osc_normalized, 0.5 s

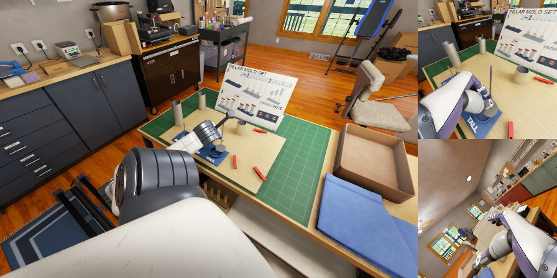R 471 -401 317, 60 80 3, 78 -60 19, 96, tips 15 -12 123, 21 106 124, 4 106 125, -13 107 122, -28 104 102. L 358 540 119, 54 1 -84, 2 -100 0, 0, tips 15 -38 125, 17 -52 126, 7 -44 69, -10 -41 61, -21 -40 55. Base. Head 65 44. Camera 84 75 627, 30 65 -69, 91 -42 0

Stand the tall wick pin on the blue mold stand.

[0.000, 0.000, 0.000, 0.000, 0.000, 0.000, -1.00, 0.000, 0.000, 0.000, 0.000, 0.000, 0.000, 0.000, 0.000, 0.000, 0.000, 0.000, 0.000, 0.000, 0.000, 0.000, -0.133, 0.011, -0.059, 0.002, -0.001, -0.008, 1.00, 0.000, 0.000, 0.000, 0.000, 0.000, 0.000, 0.000, 0.000, 0.000, 0.000, 0.000, 0.000, 0.000, 0.000, 0.000, 0.000, 0.000, 0.000, 0.000, 0.000]
